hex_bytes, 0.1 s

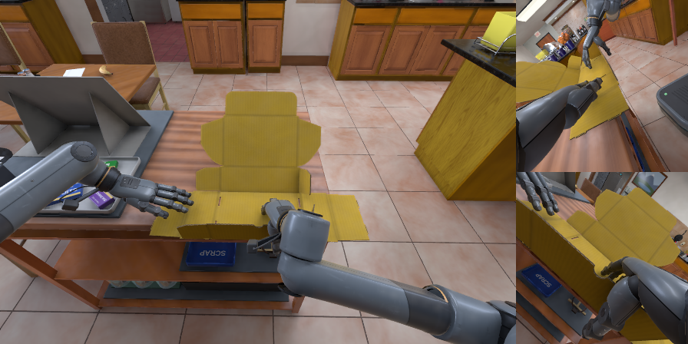R 37 534 322, -6 100 7, -14 -8 99, 96, tips 17 -8 122, 29 106 123, 6 108 124, -18 107 121. L -287 541 373, 12 99 -5, -99 11 -10, 28, tips 58 -103 74, 33 -142 97, 6 -152 101, -22 -144 97. Base. Head 0 45. Camera 1398, 0 71 71, 100 0 0

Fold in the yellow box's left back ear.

80080080080080080000080E8098008008008008007F480480080080074B8277EB7F382977BB6B800800800800800800800800800800800800800800800800800
